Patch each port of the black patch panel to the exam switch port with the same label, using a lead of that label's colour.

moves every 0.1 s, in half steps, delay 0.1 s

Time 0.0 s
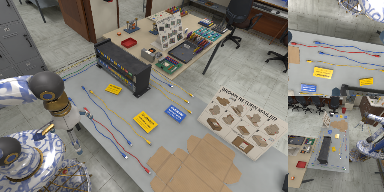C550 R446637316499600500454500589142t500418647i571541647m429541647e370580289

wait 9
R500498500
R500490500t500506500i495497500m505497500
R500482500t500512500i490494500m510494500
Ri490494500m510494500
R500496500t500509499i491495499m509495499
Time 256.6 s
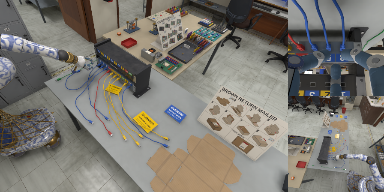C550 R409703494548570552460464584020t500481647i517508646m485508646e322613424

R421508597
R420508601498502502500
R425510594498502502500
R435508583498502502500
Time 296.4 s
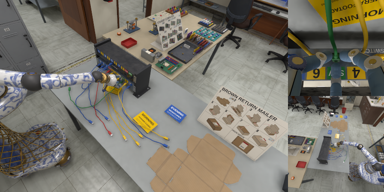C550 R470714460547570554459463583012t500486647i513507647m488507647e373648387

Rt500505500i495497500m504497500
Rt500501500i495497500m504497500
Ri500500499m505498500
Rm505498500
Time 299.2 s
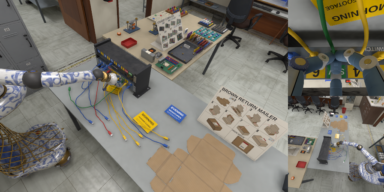C550 R471713461546572552461464585001t500489646i511501646m497502645e374648392

hold
hold
hold
hold
hold
hold
R518508536
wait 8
R512508532
R507508527
R506508531
R510508535
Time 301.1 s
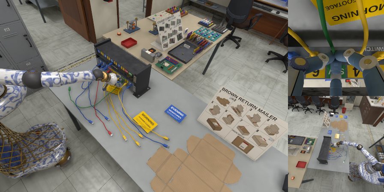C550 R471713461547571552460464585001t500489646i510501646m497502645e374647391

hold
hold
R513508524
R516508516
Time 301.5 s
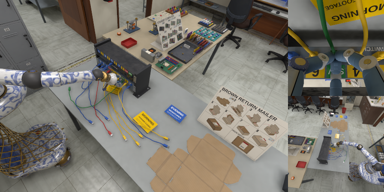C550 R471713462547571552460464585001t500489646i510501646m497502645e374647391

R518508520
R519508527
hold
hold
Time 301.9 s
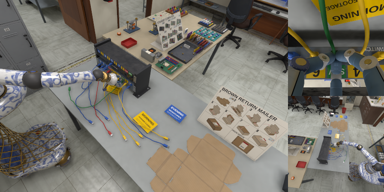C550 R471713461546571553460464584001t500490646i511502646m497502645e374649391

R513510524
R509512523
R511514528
R512514530
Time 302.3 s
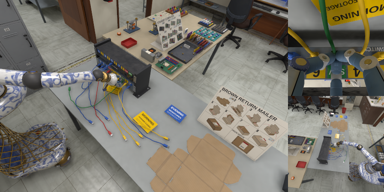C550 R471714461547571553460464584000t500490646i510502646m497502645e374648391

R514512532
hold
hold
R511508526
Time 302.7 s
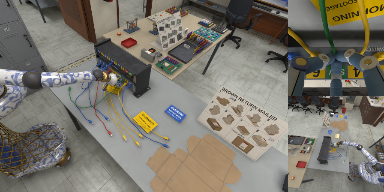C550 R471714461547571553460464584000t500490646i510502646m497502645e374648391

R509504521
R511504526
R514504530
hold
